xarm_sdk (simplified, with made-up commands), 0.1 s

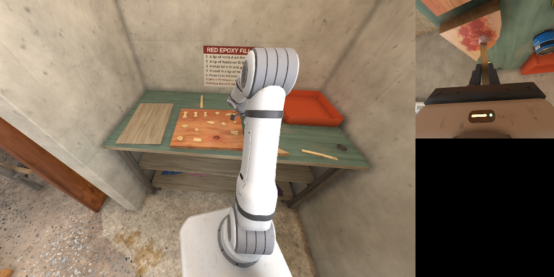R 476 -261 115, -35 -63 -69, 87 -49 0, 15. Base. Camera 2 134 627, 67 -14 -73, -21 -98 0
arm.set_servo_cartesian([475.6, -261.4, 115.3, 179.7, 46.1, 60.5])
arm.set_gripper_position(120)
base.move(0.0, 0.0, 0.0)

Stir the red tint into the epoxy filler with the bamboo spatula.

arm.set_servo_cartesian([466.6, -256.5, 114.1, 180.1, 45.9, 60.7])
arm.set_gripper_position(58)
base.move(-0.1, 0.0, 0.0)
